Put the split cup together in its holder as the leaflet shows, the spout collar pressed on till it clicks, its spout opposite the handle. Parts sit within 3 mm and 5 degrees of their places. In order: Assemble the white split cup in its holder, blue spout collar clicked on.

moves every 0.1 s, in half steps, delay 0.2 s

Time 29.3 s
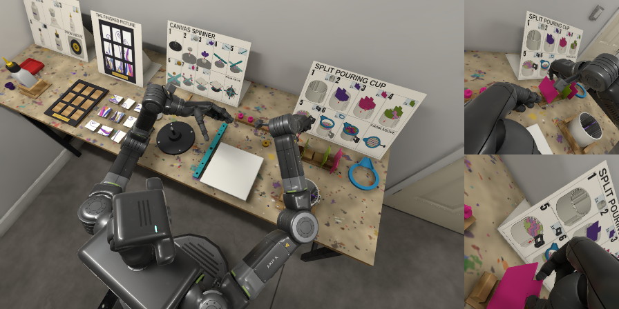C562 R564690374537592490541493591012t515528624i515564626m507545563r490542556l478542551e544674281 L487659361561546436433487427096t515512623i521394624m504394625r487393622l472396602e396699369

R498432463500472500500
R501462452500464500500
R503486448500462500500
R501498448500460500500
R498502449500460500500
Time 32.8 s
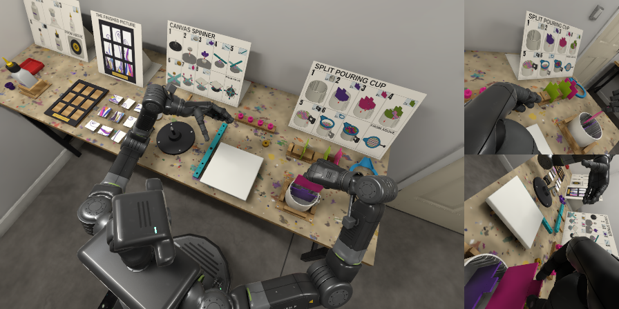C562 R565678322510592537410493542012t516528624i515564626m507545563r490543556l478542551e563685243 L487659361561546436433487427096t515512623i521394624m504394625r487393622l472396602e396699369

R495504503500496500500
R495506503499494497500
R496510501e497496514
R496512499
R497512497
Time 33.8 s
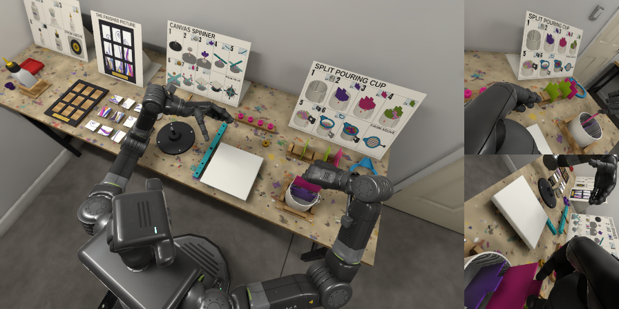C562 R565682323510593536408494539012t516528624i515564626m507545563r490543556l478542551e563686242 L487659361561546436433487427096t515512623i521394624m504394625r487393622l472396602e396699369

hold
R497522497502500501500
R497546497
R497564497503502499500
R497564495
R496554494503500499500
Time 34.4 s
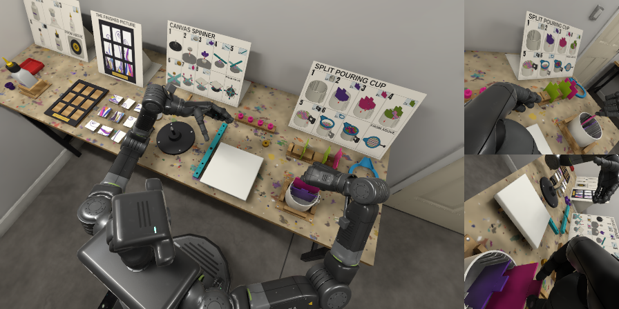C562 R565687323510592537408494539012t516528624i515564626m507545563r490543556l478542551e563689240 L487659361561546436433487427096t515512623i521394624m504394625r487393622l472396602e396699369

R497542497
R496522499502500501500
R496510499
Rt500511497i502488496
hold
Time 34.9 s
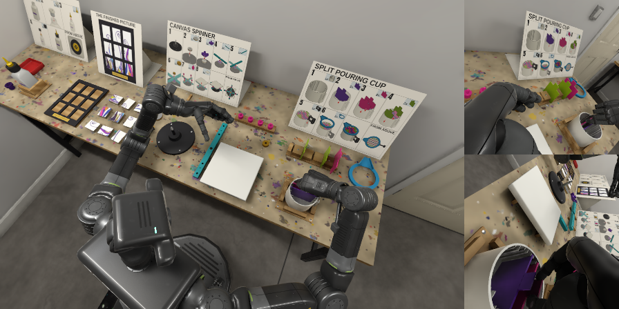C562 R565699322510592538408494540012t516528624i515564626m507545563r490543556l478542551e562696235 L487659361561546436433487427096t515512623i521394624m504394625r487393622l472396602e396699369

hold
R497498497t500506499i500494499
Rt501500500i500501500
R496496499t500499500i500501500
R498492499t500499500i500502500
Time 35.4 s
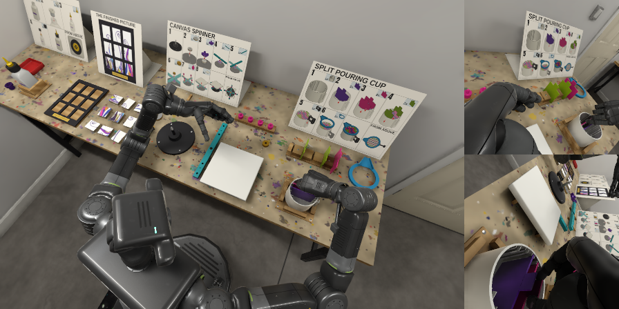C562 R565699322510592538408494540012t515527624i515564626m507545563r490543556l478542551e562696235 L487659361561546436433487427096t515512623i521394624m504394625r487393622l472396602e396699369

R498474499t500498500i500502500
R500454500500504500500t500497500i500503500
R509450509500516500500t500492500i500509500m500499504r500499502l500499503
R521462520500530500500t500494500m500500506r500498506
R527480526500538500500m500500506r500499505l501498506
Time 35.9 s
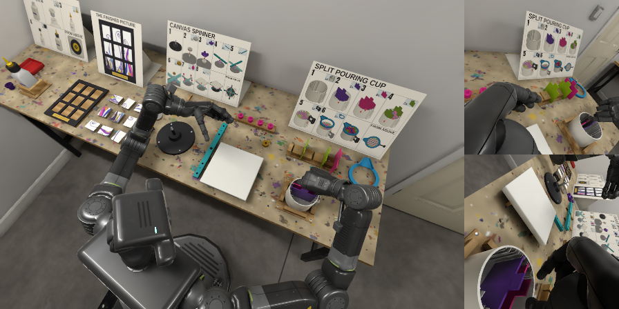C562 R566692323511592538409493542017t516524625i515568626m507545563r490543556l478542551e563693236 L487659361561546436433487427096t515512623i521394624m504394625r487393622l472396602e396699369

R529492527500540500500m499500506l501499504
R529498527500540500500m499499505r500500502l500500503
R529500527503540499500t499500500r500500502l500500502
R529500527503540499500m500500502r500500502e497492520
R529500527500540500500r500500502e497490522
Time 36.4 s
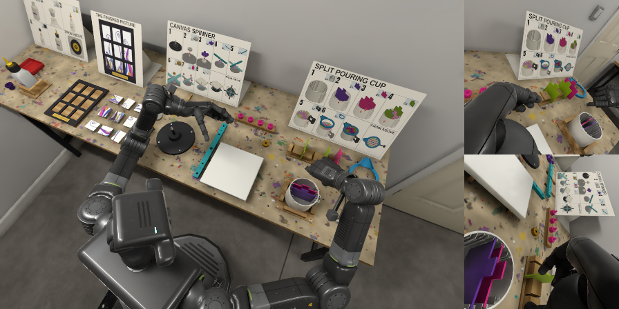C562 R574689330522592532428494569026t516519624i515575626m506543573r490541562l478540557e563690239 L487659361561546436433487427096t515512623i521394624m504394625r487393622l472396602e396699369

R531498527500542500500r500500502l501500501
R531502527500540500500
R531500527503540499500r500499501
R531500527503540499500r500499501l500499501
R530500529501540498500
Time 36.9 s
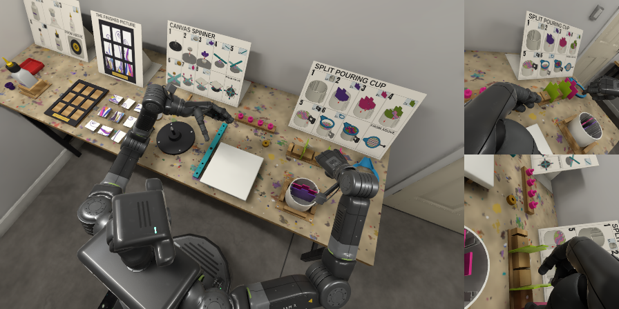C562 R583689337531592522456493590026t515519624i515575626m506544574r490541565l479540559e563687242 L487659361561546436433487427096t515512623i521394624m504394625r487393622l472396602e396699369

R530498529500540500500
R530500529500540500500
R531500527501540498500
R531500527501540498500
R531498527502540501500
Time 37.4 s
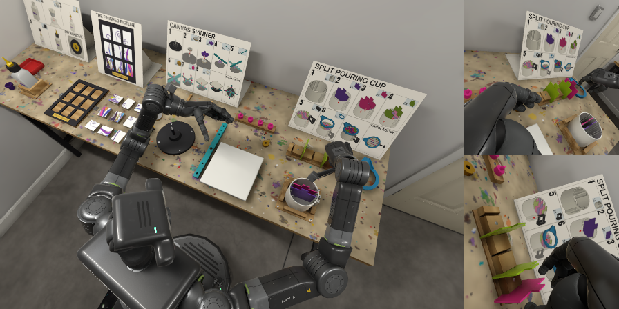C562 R591689344537592510490493599026t515519624i515575626m506544574r490540566l478539560e561685249 L487659361561546436433487427096t515512623i521394624m504394625r487393622l472396602e396699369

R531498527502540501500
R529500527500540500500
R529504527501540498500
R528508524501538498500
R520522517500528500500
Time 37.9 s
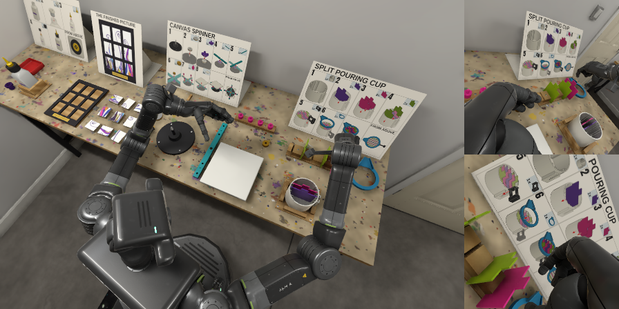C562 R600689352537593497525493597026t515519624i515575626m506544574r490540566l478539560e558681260 L487659361561546436433487427096t515512623i521394624m504394625r487393622l472396602e396699369

R510534508500516500500
R502528501
R499512497501502498500
hold
R495502496
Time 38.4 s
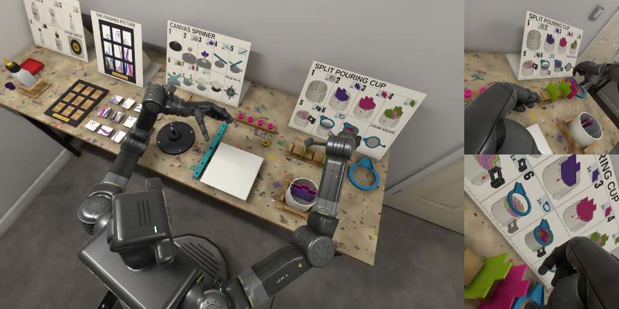C562 R604694355536593490542493591026t515519624i515575626m506544574r490540566l478539560e554680267 L487659361561546436433487427096t515512623i521394624m504394625r487393622l472396602e395699369

hold
R497508497
R497520497
R495530496
R495532496
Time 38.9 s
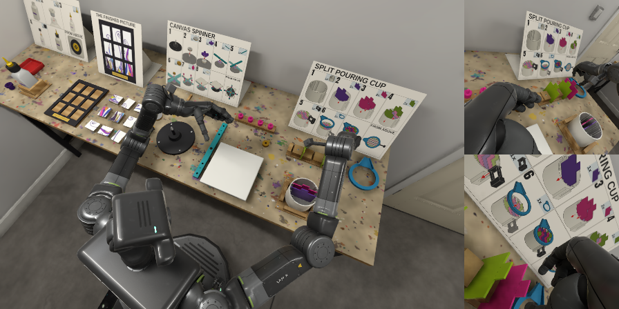C562 R604695355537592490542493591026t515519624i515575626m506544574r490540566l478539560e554680267 L487659361561546436433487427096t515512623i521394624m504394625r487393622l472396602e395699369

R497522497
R497512497
hold
hold
Rt500503500i499496500
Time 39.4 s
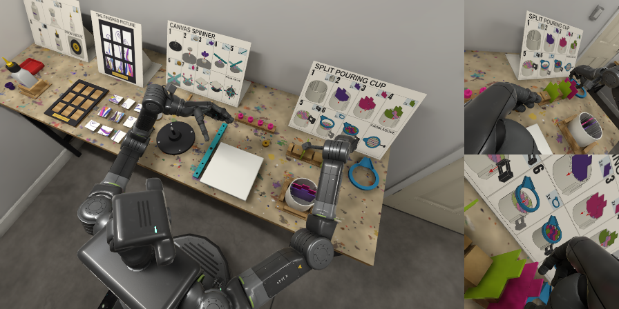C562 R604700355537592490542493591026t515519624i515575626m506544574r490540566l478539560e555684266 L487659361561546436433487427096t515512623i521394624m504394625r487393622l472396602e395699369

Rt500505500i499494500
Rt500505500i500493500
Rt500505500i500493500
Rt500504500i500493500
Rt500505500i500493500
Rt500505500i501492500
Rt500502500i500495499
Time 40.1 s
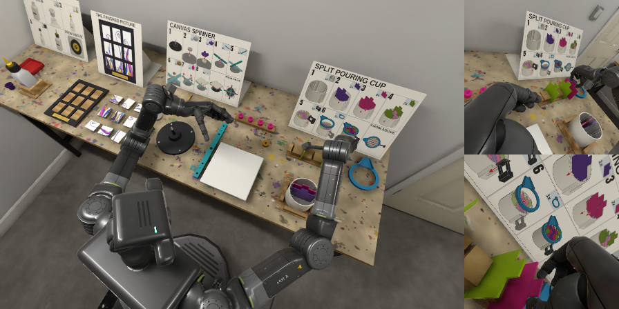C562 R604700355537592490542493591015t515525625i515566626m506544574r490540566l478539560e555684266 L487659361561546436433487427096t515512623i521394624m504394625r487393622l472396602e395699369

Rt500506498i501492497m500500499r500500499l501501499
Rt501511497i502489496m500500497r500500497l501500497
Rt501514496i502488496
Ri502489497m500500497r500500497l501500497
Rm500500497r500500497l501501497
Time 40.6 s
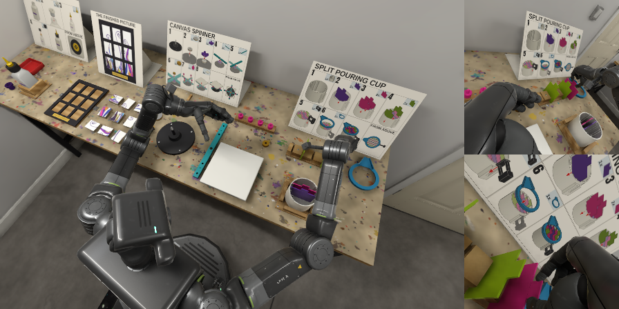C562 R604700355537592490542493591012t515526625i515562626m506544573r490540565l479539558e555684266 L487659361561546436433487427096t515512623i521394624m504394625r487393622l472396602e395699369

Rt501512497m500500497
Rm500500497r500500497l500500498
Ri501488496m500500497r500501497l500500498
R497488497
R495464496t502511497m500500497r500501498l500501498
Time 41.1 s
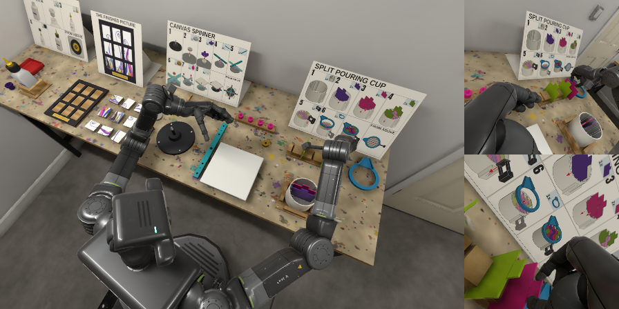C562 R604700355537592490542493591012t515527624i516563626m506544568r490540560l479539554e555684266 L487659361561546436433487427096t515512623i521394624m504394625r487393622l472396602e395699369

R495438496
R495422496
R492410493500496500500t501512497m500501498r500501498l500501499e478434535
R487398489500492500500
R482404479500484500500
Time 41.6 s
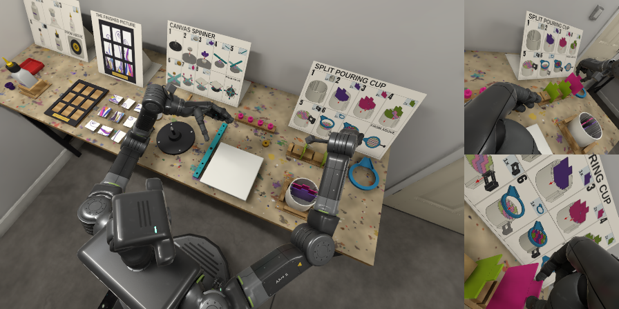C562 R604687355537592490541493591012t516526624i515562625m506544564r490541557l479540552e554678268 L487659361561546436433487427096t515512623i521394624m504394625r487393622l472396602e395699369

R470432471500472500500
R462464462500464500500
R461486459500460500500
R461498459500460500500
R460502461500460500500
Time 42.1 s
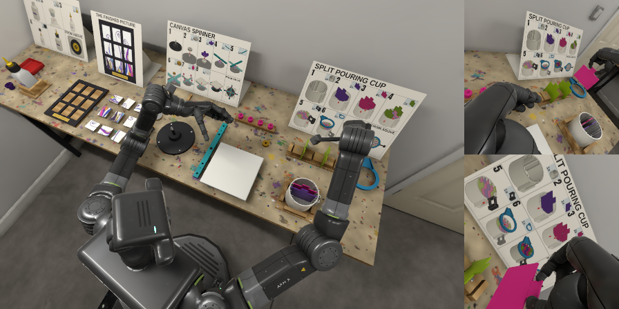C562 R598670350539592498521493597012t516526624i515562625m506545563r490542556l478541551e555668265 L487659361561546436433487427096t515512623i521394624m504394625r487393622l472396602e395699369

R459502459499460502500
R458502461499460502500
R458502461499458502500
R458502461499460502500
R461502459499460502500
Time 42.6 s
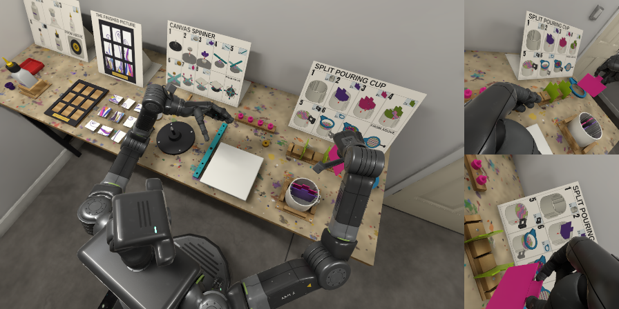C562 R590669341538592510490493599012t516526624i515562625m506545563r490542556l478541551e560675254 L487659361561546436433487427096t515512623i521394624m504394625r487393622l472396602e396699369

R461502459500460500500
R460502461500458500500e503510484
R460502461499458502500
R458502461499460502500
R458502461499460502500
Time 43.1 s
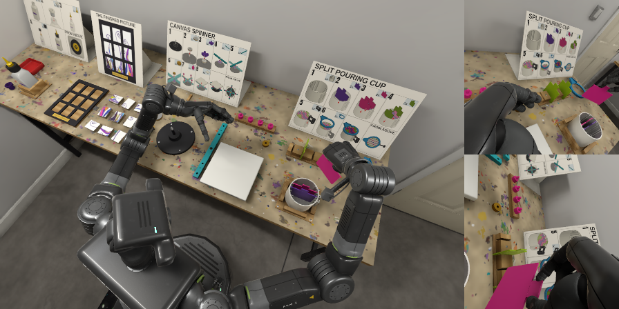C562 R580669331532592524453494588012t516526624i515562625m506545563r490542556l478541551e562679246 L487659361561546436433487427096t515512623i521394624m504394625r487393622l472396602e396699369

R460502461499460502500
R462502462499460502500
R460502461500460500500
R460500461500460500500
R461506464498460499500
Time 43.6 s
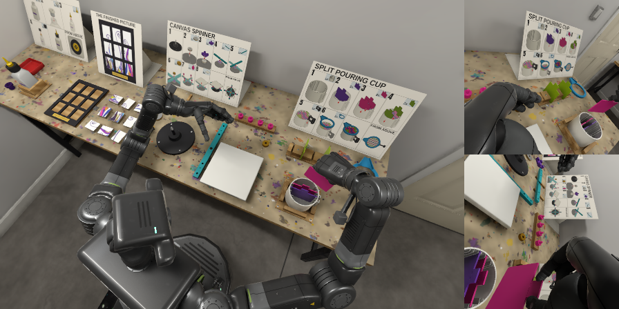C562 R571670323522592532428493569012t516526624i515562625m506545563r490542556l478541551e563681242 L487659361561546436433487427096t515512623i521394624m504394625r487393622l472396602e396699369

R465518467498462499500e499504496
R473534474499472502500e501510484
R484544484499486502500
R492542493
R496522499
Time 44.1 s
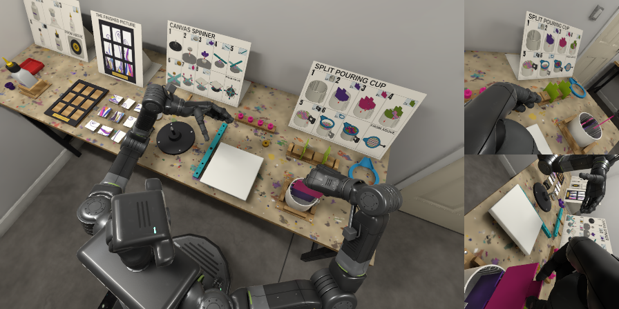C562 R562673315511592538410494542012t516526624i515562625m506545563r490542556l478541551e564683237 L487659361561546436433487427096t515512623i521394624m504394625r487393622l472396602e395699369

Rt500512497r499501500
hold
hold
R496502501
R495506503499500497500
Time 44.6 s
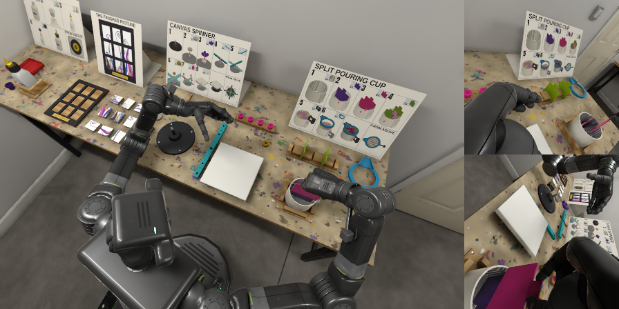C562 R562678314510592537409494540012t515526624i515562625m506545563r490543556l478541551e564686235 L487659361561546436433487427096t515512623i521394624m504394625r487393622l472396602e395699369

R494510504
R495512503
R496512499
R497512497
R497512497
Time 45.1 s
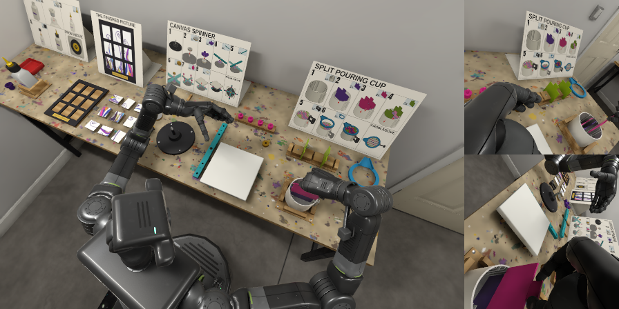C562 R561680315511592537409495540012t515526624i515562625m506545563r490543556l478541551e564687235 L487659361561546436433487427096t515512623i521394624m504394625r487393622l472396602e395699369

R496512499
R496510499
R496506499
hold
hold
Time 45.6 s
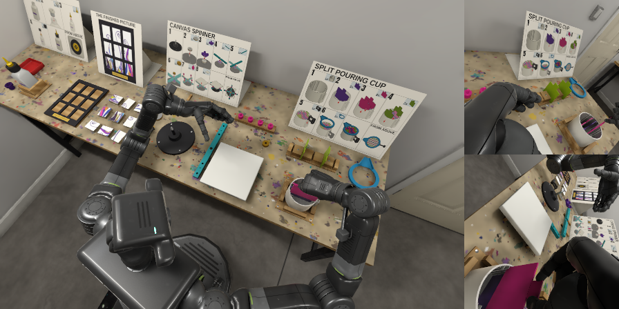C562 R561683315511592537409495540012t515526624i515562625m506545563r490543556l478541551e564688234 L487659361561546436433487427096t515512623i521394624m504394625r487393622l472396602e395699369

R497524497
R497548497
R497564497503502499500
R497564497
R497556497
R497542497
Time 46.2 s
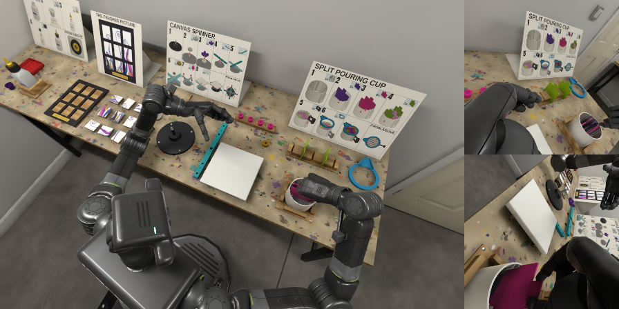C562 R561691315512592537409495541012t515526624i515562625m506545563r490543556l478541551e563693230 L487659361561546436433487427096t515512623i521394624m504394625r487393622l472396602e395699369

R498522499
R496508499
hold
hold
hold
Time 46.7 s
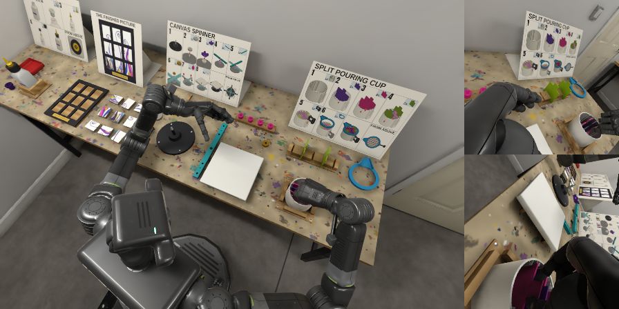C562 R561699315512592538409495541012t515526624i515562625m506545563r490543556l478541551e562697226 L487659361561546436433487427096t515512623i521394624m504394625r487393622l472396602e396699369

Rt500506499i501494499
R498498499t501500500i500499500
Rt500499500i500501500
R497492497t500498500i500501500
R497474497502502501500t500498500i500502500
R497454501502504501500t500498500i500503500
R501450517500516500500t500493500i500510500m500498503r500499502l500500502e506476540
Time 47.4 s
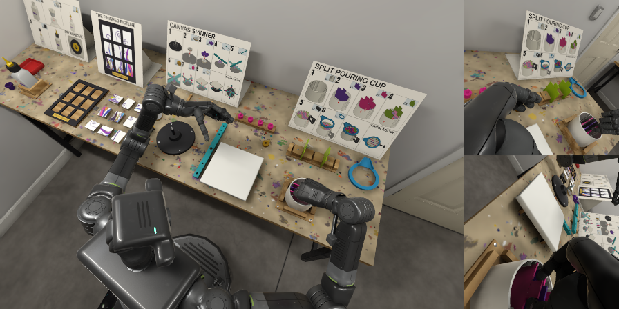C562 R561698315512592538409495541016t515524624i515564626m506545563r490543556l478541551e562697226 L487659361561546436433487427096t515512623i521394624m504394625r487393622l472396602e396699369

R504460533500528500500t500494500i500510500m500498505r500498506l500499503e505476542
R506478544500536500500t500497500m500499509r500500505l501498506
R506490546502538501500m500500506r500499503
R506498546502540501500m500501505r500500502l500500503
R508498547503540499500m500500503r500500502l500500502
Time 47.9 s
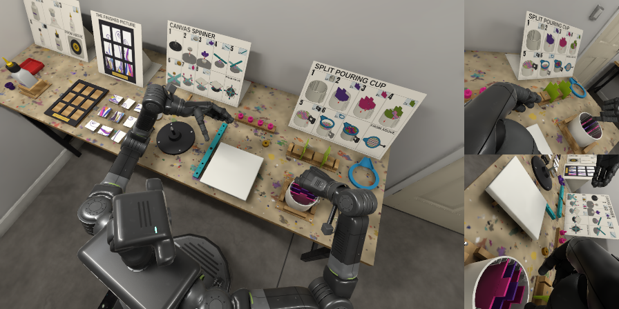C562 R563689322519592535419494559026t515518624i515575626m506543570r490541561l479540556e563691231 L487659361561546436433487427096t515512623i521394624m504394625r487393622l472396602e396699369

R508500547501540498500r500500502l500500502
R508500547500540500500r500500502
R507500549502540501500r500500502
R508500547502540501500l501500501
R508500547502540501500r500499501
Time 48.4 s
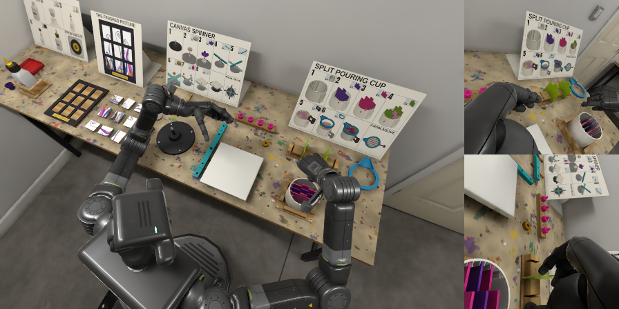C562 R565689333528592527442494581026t515519624i515575626m506543574r490541564l478539559e563690238 L487659361561546436433487427096t515512623i521394624m504394625r487393622l472396602e396699369

R508500547502540501500r500499501
R508498547501540498500
R508500547501540498500
R508500547501540498500
R508500547502538501500
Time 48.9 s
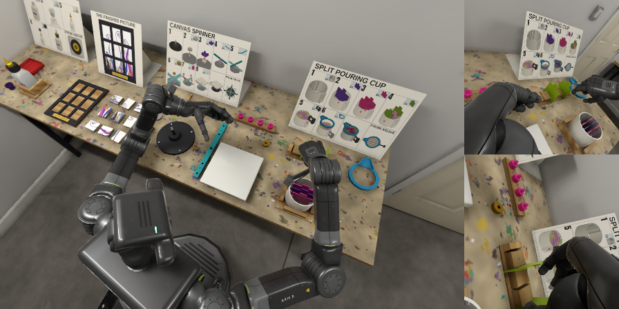C562 R569689346536592515477494597026t515519624i515575626m506543574r490540566l479539560e561688249 L487659361561546436433487427096t515512623i521394624m504394625r487393622l472396602e396699369

R508498547502538501500
R509500547500540500500
R509500547501540498500
R509502547500540500500
R508504547502538501500
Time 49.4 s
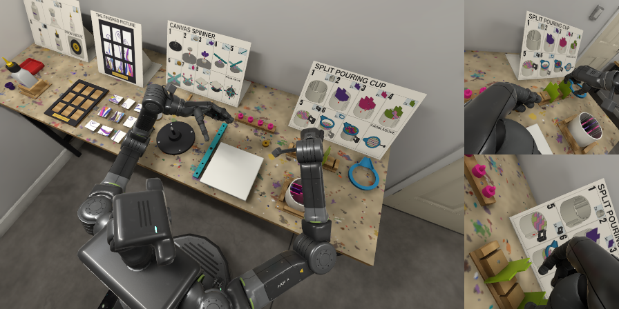C562 R571689358538592502512493599026t515519624i515575626m506543574r490540566l479539560e556684263 L487659361561546436433487427096t515512623i521394624m504394625r487393622l472396602e396699369

R507508542502536501500
R505522529501526498500
R503532516501516498500
R501528504
R501512498500502500500
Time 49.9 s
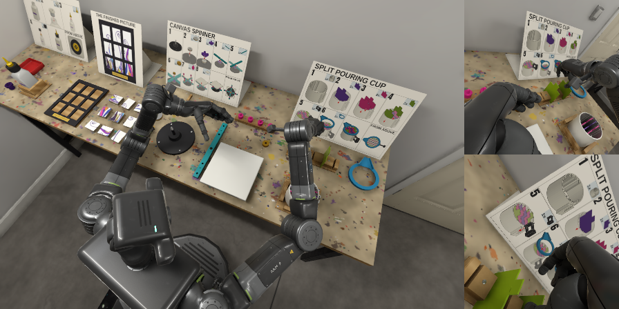C562 R573691369537592491540493591026t515519624i515575626m506543574r490540566l479539560e548680277 L487659361561546436433487427096t515512623i521394624m504394625r487393622l472396602e396699369

hold
hold
hold
R497514497
R497526497502500501500
R497532497
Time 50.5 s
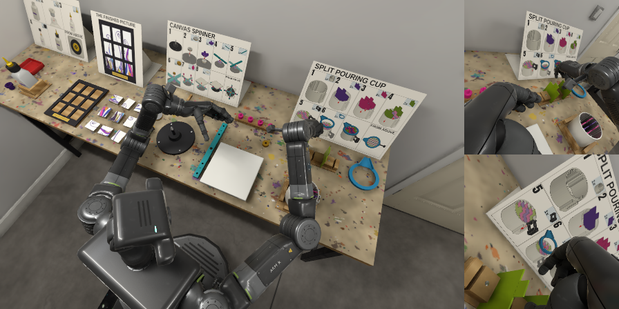C562 R574694369537592490542493591026t515519624i515575626m506543574r490540566l479539560e547681278 L487659361561546436433487427096t515512623i521394624m504394625r487393622l472396602e396699369

R497528497e494510506
R495518496
R497506495
hold
hold
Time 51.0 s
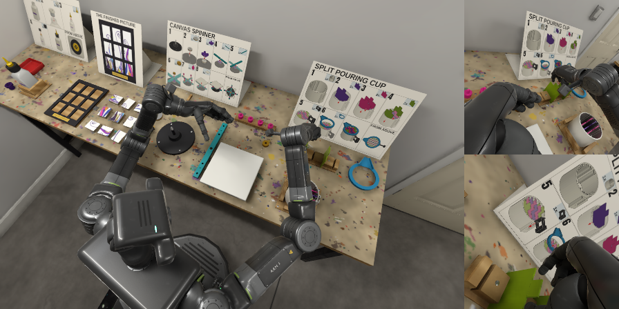C562 R573700369537593491542493591026t515519624i515575626m506543574r490540566l479539560e548684276 L487659361561546436433487427096t515512623i521394624m504394625r487393622l472396602e396699369

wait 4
R499500496
hold
hold
hold
Rt500503500i500495499
Rt500505500i500493499
Rt500505500
Rt500504500i500496500
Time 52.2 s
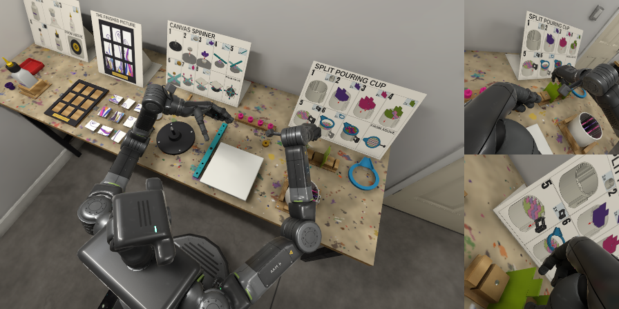C562 R574700369537593491542493591025t515519624i515574626m506543574r490540566l479539560e548684276 L487659361561546436433487427096t515512623i521394624m504394625r487393622l472396602e396699369

Rt500504500i500496500
Rt500504500
Rt500504500i500496500
Rt500505500i500496500
Rt500501500i499500500
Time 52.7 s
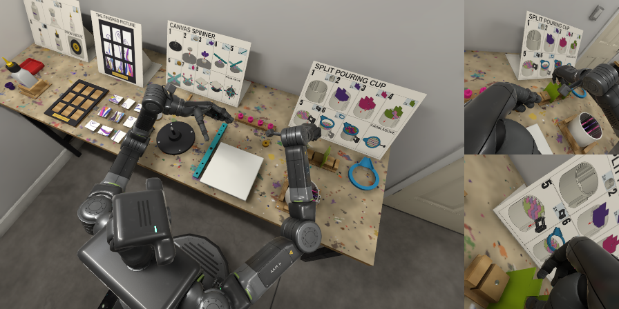C562 R574700369537593491542493591014t515526624i515567625m507543574r490540566l479539560e548684276 L487659361561546436433487427096t515512623i521394624m504394625r487393622l472396602e396699369

Rt500505499i500496499r500500499l500500499
Rt500509497i501492497m500500497r500500497l500500497
Rt501511497i502489497
Rm500500497r500500497
Rt501511497i502489497m500500497r500500497l501501498
